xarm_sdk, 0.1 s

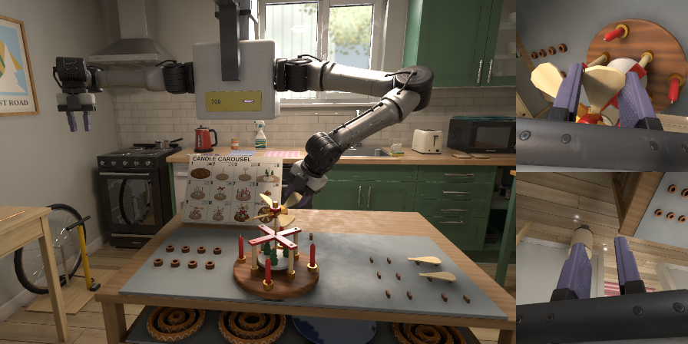R 340 -431 1287, 1 0 -100, -48 87 0, 28. L 308 247 1081, -29 -42 -86, 38 78 -50, 41. Base. Camera 1160 301 1360, -95 -19 -23, -19 98 -1
right.set_servo_cartesian([339.6, -430.5, 1287.4, 180.0, 0.4, -151.0])
right.set_gripper_position(253)
left.set_servo_cartesian([308.5, 246.6, 1081.4, -149.8, -3.6, 151.9])
left.set_gripper_position(368)
base.move(0.0, 0.0, 0.0)

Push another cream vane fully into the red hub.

right.set_servo_cartesian([339.9, -430.3, 1287.4, 180.0, 0.4, -151.0])
left.set_servo_cartesian([313.4, 243.2, 1080.4, -149.8, -3.3, 151.9])
left.set_gripper_position(277)
